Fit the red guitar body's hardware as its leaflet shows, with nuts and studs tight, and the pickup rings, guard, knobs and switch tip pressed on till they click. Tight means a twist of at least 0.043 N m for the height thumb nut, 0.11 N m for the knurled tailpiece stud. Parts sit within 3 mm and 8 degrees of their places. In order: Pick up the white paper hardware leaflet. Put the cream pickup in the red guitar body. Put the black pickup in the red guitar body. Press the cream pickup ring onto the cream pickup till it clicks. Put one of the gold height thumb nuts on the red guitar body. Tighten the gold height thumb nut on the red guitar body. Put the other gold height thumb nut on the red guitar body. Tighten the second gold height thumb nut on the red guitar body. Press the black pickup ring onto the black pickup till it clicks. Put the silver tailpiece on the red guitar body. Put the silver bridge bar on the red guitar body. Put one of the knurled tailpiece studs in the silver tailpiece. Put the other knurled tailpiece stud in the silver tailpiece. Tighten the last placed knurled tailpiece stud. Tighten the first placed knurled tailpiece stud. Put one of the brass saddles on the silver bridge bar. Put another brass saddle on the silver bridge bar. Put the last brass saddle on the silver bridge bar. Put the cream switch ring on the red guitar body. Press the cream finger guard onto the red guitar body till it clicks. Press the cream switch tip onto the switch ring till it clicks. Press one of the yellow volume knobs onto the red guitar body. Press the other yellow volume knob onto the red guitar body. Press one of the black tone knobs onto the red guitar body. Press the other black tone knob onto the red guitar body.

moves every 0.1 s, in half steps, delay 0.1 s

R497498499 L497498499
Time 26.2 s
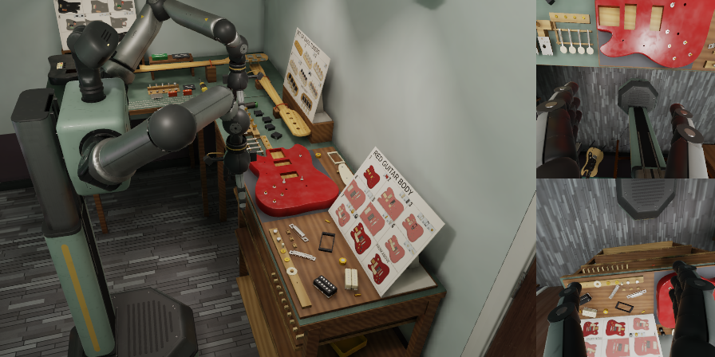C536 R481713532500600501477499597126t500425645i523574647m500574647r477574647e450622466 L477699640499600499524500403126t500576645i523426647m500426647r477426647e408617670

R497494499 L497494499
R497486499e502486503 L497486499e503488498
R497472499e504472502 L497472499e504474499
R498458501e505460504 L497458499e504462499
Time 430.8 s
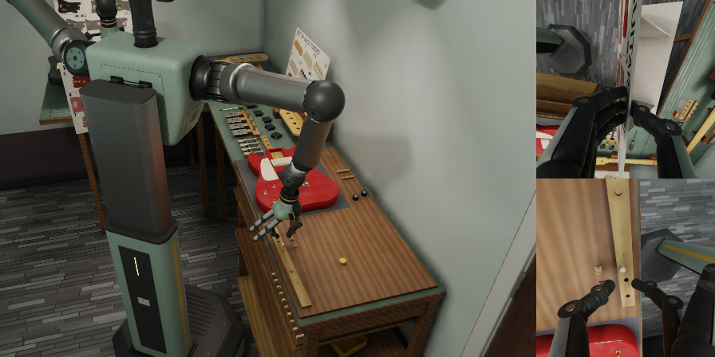C536 R517763535490599497404490474024t500475645i523603629m500516646r477602629e534624503 L351681702497600506459493591000t500509644i523494646m500494646r477494646e299601649

R499500498t500506498i500497502m500493498r500496503
Rt500502500i500500499m500501501r500501499
Rt500501500i500501499m500499500r500501499
Rt500500501m500504501
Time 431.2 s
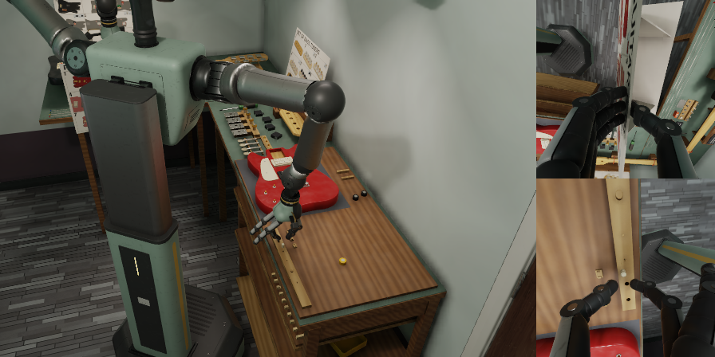C536 R517764535490599497404490474016t500480644i523600631m500514645r477600631e534624503 L351681702497600506459493591000t500509644i523494646m500494646r477494646e299601649

R499500496r500501499
R501502494
R503508493
R502514496
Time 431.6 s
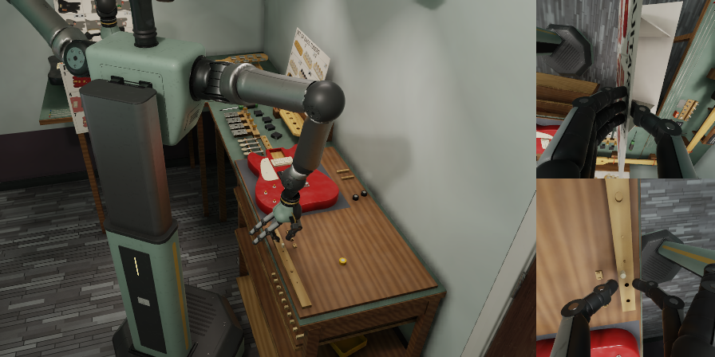C536 R517764534490599497404490474020t500480645i523603629m500517646r477602629e534624503 L351681702497600506459493591000t500509644i523494646m500494646r477494646e299601649

R501518497e520512520
R501520497e526510526
R499522498e527512527
R499520498e523512524
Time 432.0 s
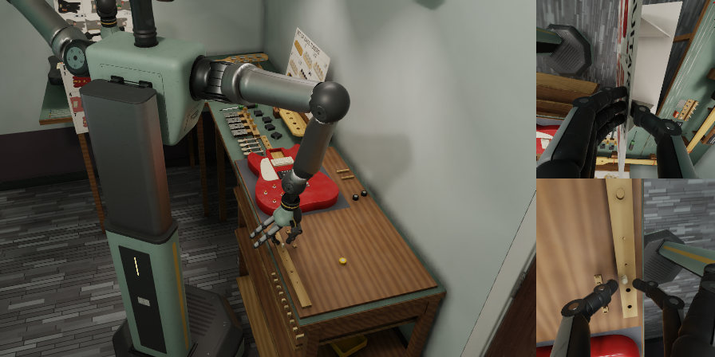C536 R518768534490599497404490474020t500480645i523603629m500517646r477602629e538626506 L351681702497600506459493591000t500509644i523494646m500494646r477494646e299601649

R498514497501502502500e515512519
hold
R499500498500500500500
hold
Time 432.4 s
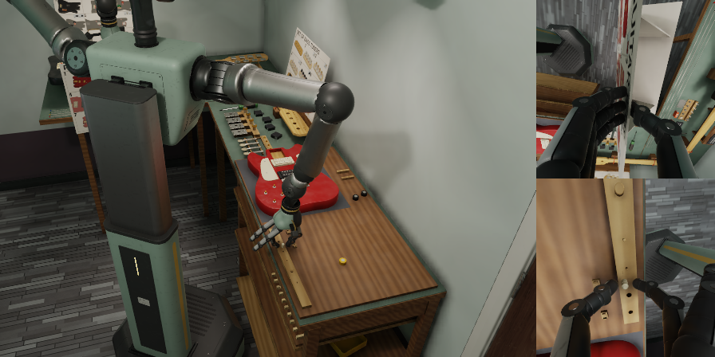C536 R518771533489599498404489474020t500480645i523603629m500517646r477602629e542628510 L351681702497600506459493591000t500509644i523494646m500494646r477494646e299601649

hold
hold
hold
R500500500
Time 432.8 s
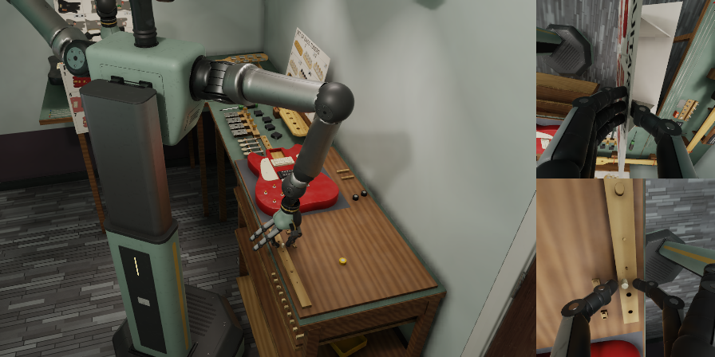C536 R518771534490599497404489474020t500480645i523603629m500517646r477602629e542628510 L351681702497600506459493591000t500509644i523494646m500494646r477494646e299601649

hold
hold
Rt500501500
Rt500505500m500497500
Rt500505500m500496500
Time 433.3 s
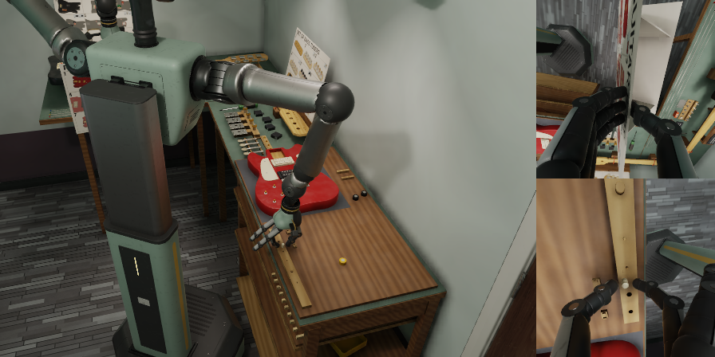C536 R518771534490599497404489474020t500480645i523603629m500517646r477602629e542628510 L351681702497600506459493591000t500509644i523494646m500494646r477494646e299601649

Rt500505500m500496500
Rt500505500m500496500
Rt500505500m500496500
Rt500505500m500496500
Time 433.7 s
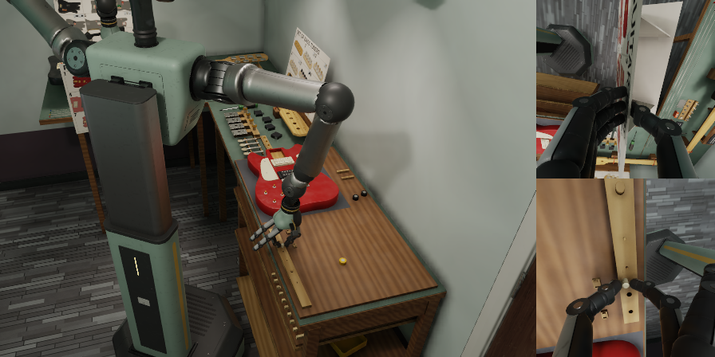C536 R518771534490599497404489474009t500486645i523603629m500513646r477602629e542628510 L351681702497600506459493591000t500509644i523494646m500494646r477494646e299601649

Rt500501500m500498500
Rt500505497i500499501m500492496r500499501
Rt500512494i500495505m500481491r500495504
Rt500519490i500494505m500473485r500494505
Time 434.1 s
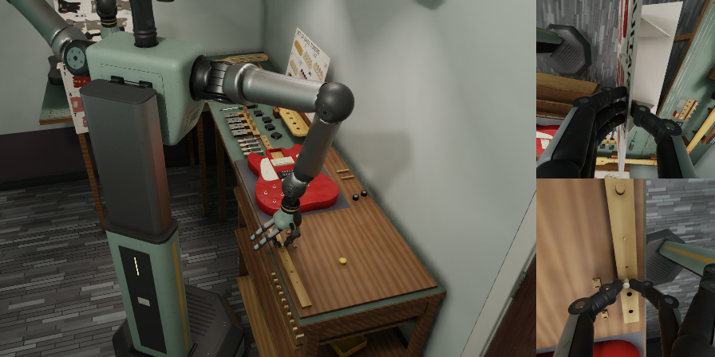C536 R518771534490599497404489474006t500488645i523602629m500511646r477602629e542628510 L351681702497600506459493591000t500509644i523494646m500494646r477494646e299601649

R499496498t500518491i500493505r500494505
R499490498t500517492i500493506m500475487r500494505e499492503
R499482498t500511495i500495503m500483492r500493505e501480504
R499474498t500507497i500497502m500489495r500493504e494474499
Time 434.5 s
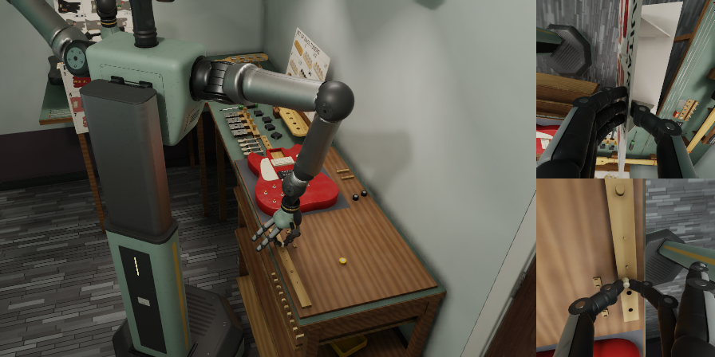C536 R518769534490599497404489474003t500490644i523591638m500510646r477595636e542627511 L351681702497600506459493591000t500509644i523494646m500494646r477494646e299601649

R508464531i500497502r500493504e492478495
R522460574500502500500i500495503r500493504e500490500
R530458605500504500500i500497502m500487495r500493504e512510514
R536460617499504498500t500508497i500498501m500486494r500493504e524522525
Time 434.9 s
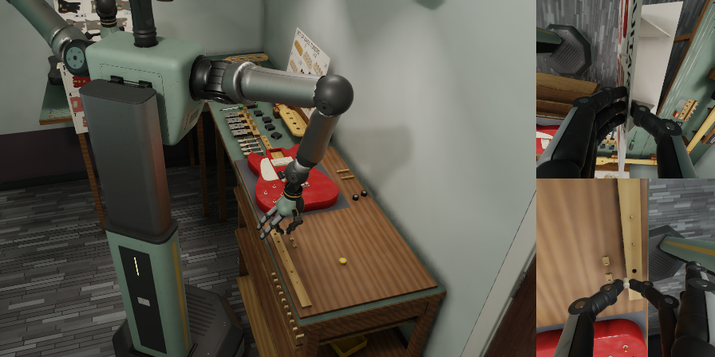C536 R521762544490599498404489475004t500489644i523587641m500511646r477586641e541623510 L351681702497600506459493591000t500509644i523494646m500494646r477494646e299601649

R534466621499504498500t500510495i500498501m500483492r500494503e533540540
R532472625500506500500t500512494i500499500m500480490r500495502e541550555
R526484624500506500500t500514494i500498501m500478489e545558569
R520492626500504500500t500512495i500497501m500481491r500498501
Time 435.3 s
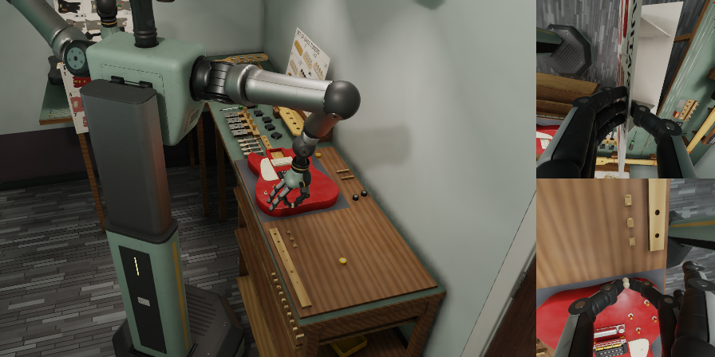C536 R527755568490599498403490479004t500489644i523584642m500510646r477579644e547631518 L351681702497600506459493591000t500509644i523494646m500494646r477494646e299601649

R519496628500504500500t500509496i500496502m500485493r500499501
R518498627500506500500t500507497m500489495
R517498632500506500500i500496501
R517500632502506499500i500497501
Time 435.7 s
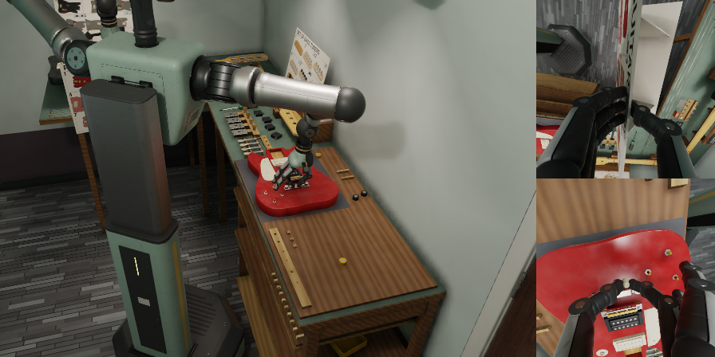C536 R532754600489599498402489483004t500489644i523581644m500511646r477577645e556643537 L351681702497600506459493591000t500509644i523494646m500494646r477494646e299601649

R516500626i500498501m500488495e511536612
R518498629499504498500e505526621
R519498628499506498500
R516500631500506500500
